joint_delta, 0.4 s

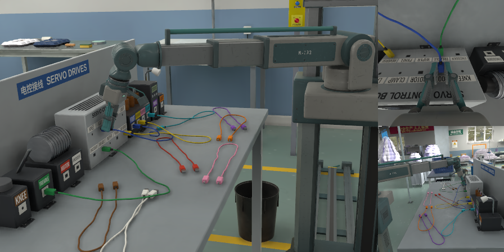R joints 59 92 140 142 -10 -76 32, 437 -705 119, 0 -32 -95, 100 0 0, 14. Torso joints 634. Base. Camera 1686 -49 537, -91 -29 -30, -29 96 -4

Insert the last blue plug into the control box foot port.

R503498504504495511499486 B500500500
